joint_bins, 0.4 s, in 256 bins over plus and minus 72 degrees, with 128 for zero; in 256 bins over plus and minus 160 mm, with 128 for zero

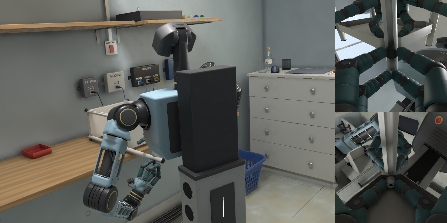R joints 110 23 -128 111 -22 44 -75, 282 35 836, -52 51 -68, 18 -71 -68, 112, tips 19 -92 115, 19 92 115, -19 11 132, -19 -13 132. L joints -15 31 -42 87 -13 87 -156, 235 58 801, 10 -70 70, -24 67 71, 11, tips 19 14 130, 19 -13 131, -19 -5 127, -19 6 128. Torso joints 593. Base. Camera -944 601 1346, 86 -46 -23, -48 -87 -8

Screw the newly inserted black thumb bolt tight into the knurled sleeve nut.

128 128 128 128 128 128 128 255 128 128 128 128 128 128 128 128 128 128 128 128 128 128 128 128 128 128 128 0 128 128 128 128 129 128 128 128 128 128 128 128 128 128 128 128
